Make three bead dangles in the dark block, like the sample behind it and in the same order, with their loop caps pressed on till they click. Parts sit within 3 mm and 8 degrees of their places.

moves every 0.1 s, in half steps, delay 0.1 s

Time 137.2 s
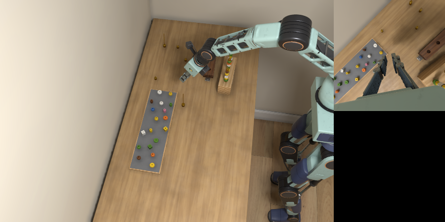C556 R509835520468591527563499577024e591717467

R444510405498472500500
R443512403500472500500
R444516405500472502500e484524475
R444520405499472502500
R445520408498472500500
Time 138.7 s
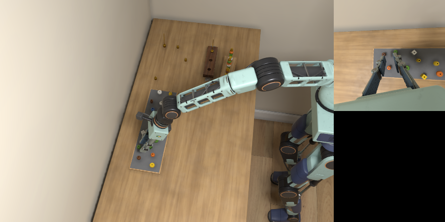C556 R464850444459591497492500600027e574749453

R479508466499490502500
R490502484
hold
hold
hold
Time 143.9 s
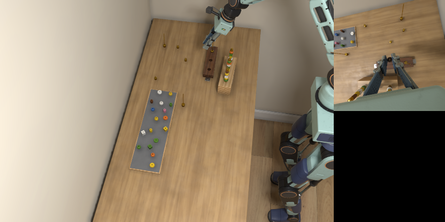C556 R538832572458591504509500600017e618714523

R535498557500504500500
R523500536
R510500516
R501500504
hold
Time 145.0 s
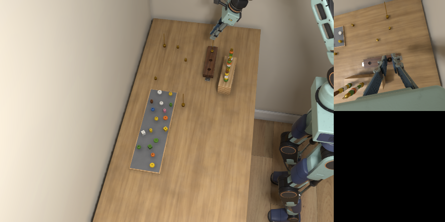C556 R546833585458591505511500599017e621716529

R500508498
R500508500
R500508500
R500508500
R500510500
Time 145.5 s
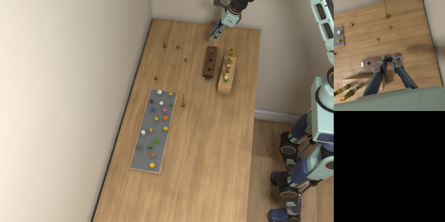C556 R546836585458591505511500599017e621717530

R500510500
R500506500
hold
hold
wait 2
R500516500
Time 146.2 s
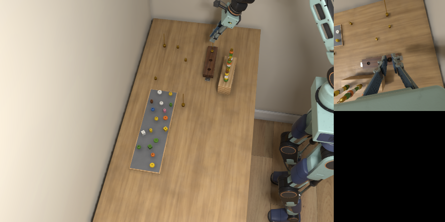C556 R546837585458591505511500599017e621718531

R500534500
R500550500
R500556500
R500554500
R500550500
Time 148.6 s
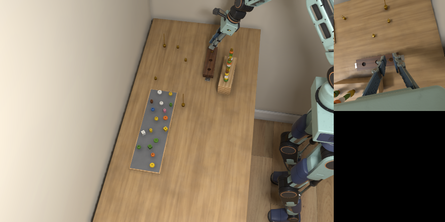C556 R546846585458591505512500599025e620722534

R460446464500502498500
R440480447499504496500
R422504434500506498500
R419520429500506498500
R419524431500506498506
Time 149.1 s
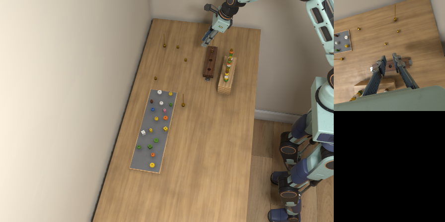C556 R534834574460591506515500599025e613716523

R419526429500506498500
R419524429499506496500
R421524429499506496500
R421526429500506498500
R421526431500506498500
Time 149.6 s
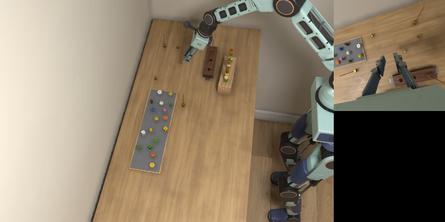C556 R512841555463593507520500598031e595723510

R421524431500506498500e440542440
R419524429500506498500
R421526429500506498500
R429524435
R437520443500504500500
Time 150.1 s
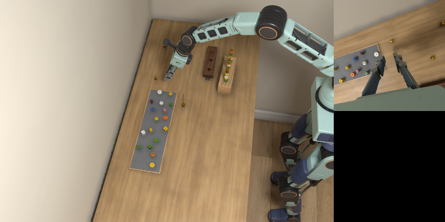C556 R490848536466594509526500597031e580735495

R456514461500504500500
R471510474
R487504489
hold
hold
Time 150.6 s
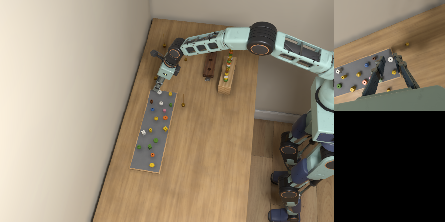C556 R479851526467594510528500596031e574745489

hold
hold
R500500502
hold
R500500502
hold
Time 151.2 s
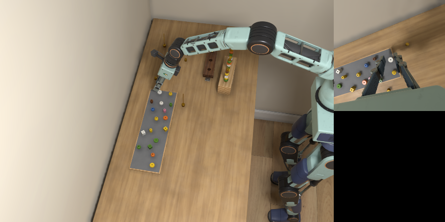C556 R479851526467594510528500596031e574744489

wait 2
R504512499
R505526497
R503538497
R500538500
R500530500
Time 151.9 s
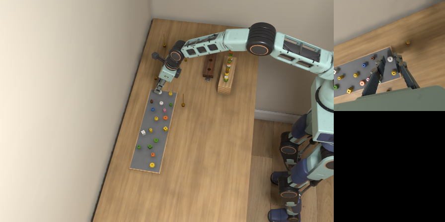C556 R480856526467594510528500596031e573746489

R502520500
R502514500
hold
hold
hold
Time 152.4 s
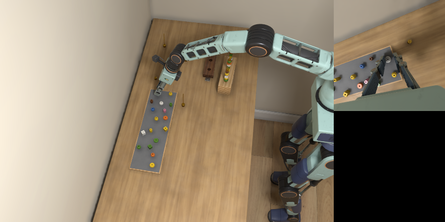C556 R480860526466594509528501596030e572748490

R502498501
R500484500
R495470495
R495462489
R496468491
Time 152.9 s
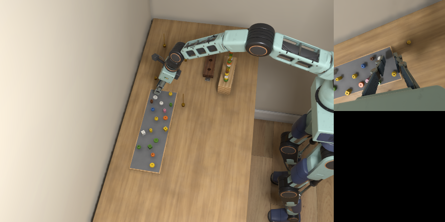C556 R480856526467594509528500596031e573747489

R497478495
R498492499
hold
R500500500
hold
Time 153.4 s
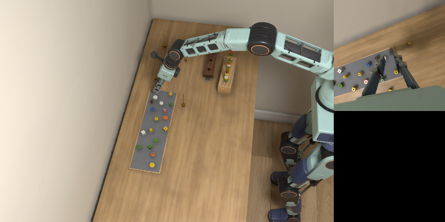C556 R479852524467594510528500596031e574744488

hold
R498500499500492500500
R497500497500482502500
R497500497500472502500
R497500495500466502500
R494498493501464504500
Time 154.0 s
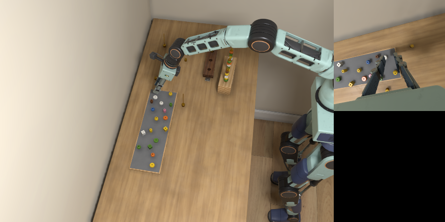C556 R478852523465594505513500599031e574744491

R494498491499462504500
R496498493499462504500
R496500493499462504500
R494500491499460504500
R494502493499462502500
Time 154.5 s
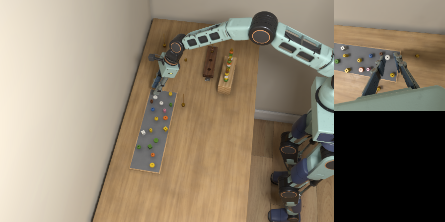C556 R477851521462592491477500597031e577745502

R496502493499462502500
R496500493499462504500
R496500493499466504500
R497500495499470502500
R497500497498478500500
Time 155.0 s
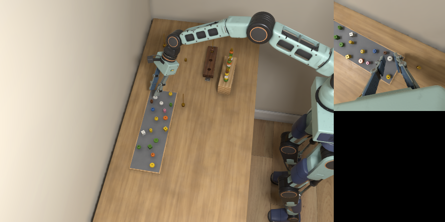C556 R476851519465591478446500584031e577752510

R497500497498486500500
hold
R500500500500498502500
hold
R500500500500500500500
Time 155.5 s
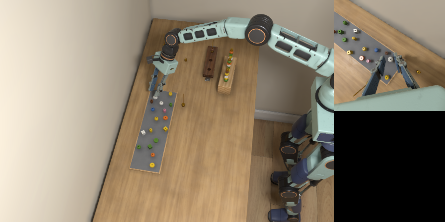C556 R475851518467591474438500578031e577756512

hold
hold
R500514498
R500528498
R500536498
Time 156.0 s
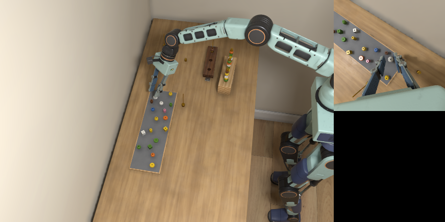C556 R475853518467591474438500578031e576757512

R500536500
R500530500
R500520500
R500510500
hold
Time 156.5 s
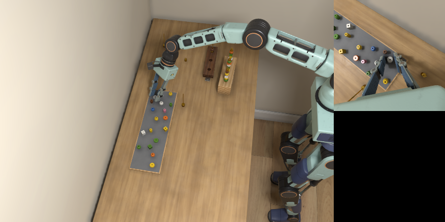C556 R475861518467591474438500578031e575762512

hold
R500500500500500500488
hold
hold
hold
hold
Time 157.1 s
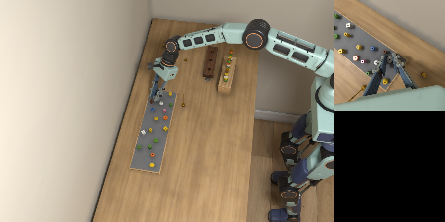C556 R475861518467591474438500578021e575762512

hold
R503476503500504500500
R509456510500508500500
R521448520500516500500
R532458529500526500500
R538468536500532500500
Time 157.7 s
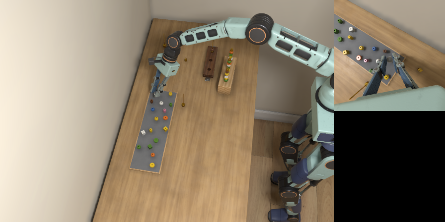C556 R477854520465591476443500582021e578754513

R540480540500534498500e527438491
R543486541500536498500
R542486539500538500500
R543486543500538500500
R543486543500536498500
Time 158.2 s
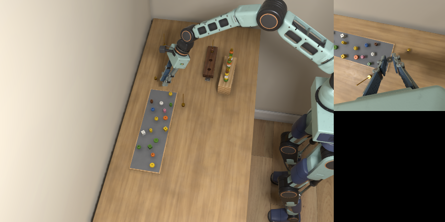C556 R488848531459590489473500596021e586736511

R541488542500536498500
R542488539500536500500
R543486541500536500500
R543486541500536498500
R541488542500536498500
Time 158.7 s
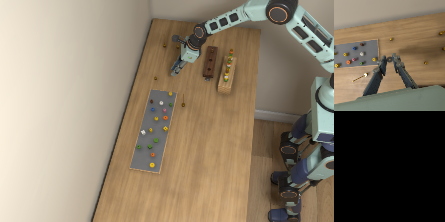C556 R500844542457590503507500600021e591726508

R543488541500536498500
R543486541500536500500
R543486541500536500500
R541488542500536500500
R541488542500536498500
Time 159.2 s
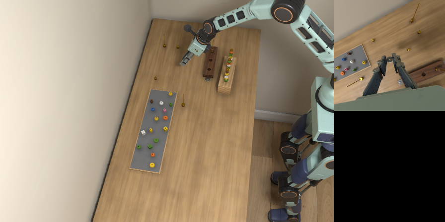C556 R512840553461590517541501591021e593720502

R542488539500536498500
R545486541502538500500
R543488541502536500500
R543488543500538498500
R543488541500536498500
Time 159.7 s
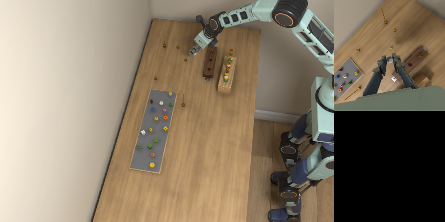C556 R524837565469590529569500572021e593718495

R542488539500536500500
R545488541500536500500
R543488541500536500500
R541490542502536500500
R542494539501536498500
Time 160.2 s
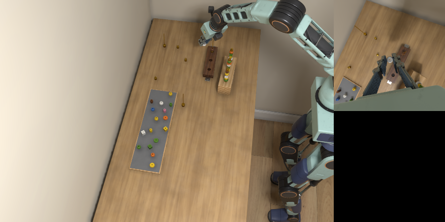C556 R536833576481591537590501544021e590720490

R540498536500532498500
R535502533500528500500
R525502525500522500500
R513502513500514500500
R506502507
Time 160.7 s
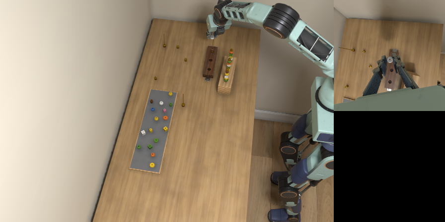C556 R545833585493591541598500517021e585725488

hold
hold
hold
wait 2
R502504500
R504510499
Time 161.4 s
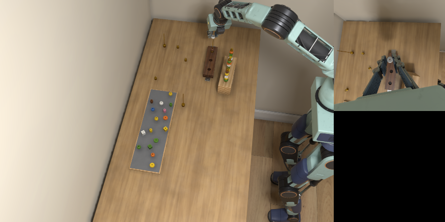C556 R546833586493591542599500515021e585725488

R504512499
R502510500
R500510500
R500508500
R500508500
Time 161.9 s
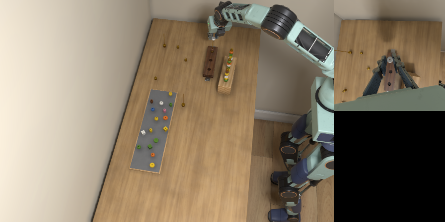C556 R547836585493591542599500515021e584726489

R500510500
hold
hold
hold
hold
hold
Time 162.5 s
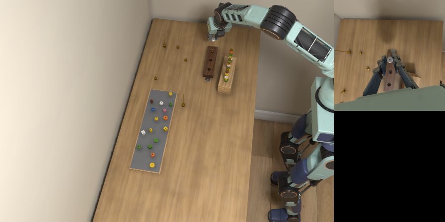C556 R547837585493591542599500515021e584727489

R500520500e489514498
R500540500e484524504
R500556500e484528512
R500556500e485528516
R500548500e487524513
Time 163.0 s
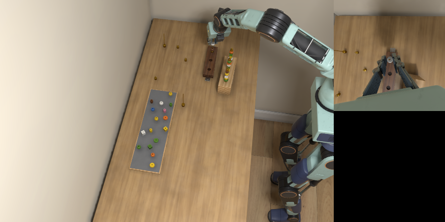C556 R547846586494591542599500515021e581731491

R500530500e492516510
R501516498e497508505
Re499502502
hold
hold
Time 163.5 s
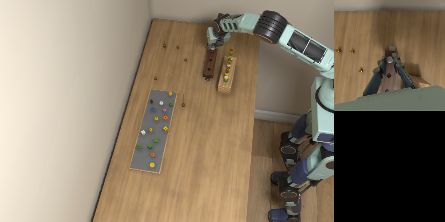C556 R547852585494591542599500515020e579735492

R500500500500500500509
hold
hold
hold
hold
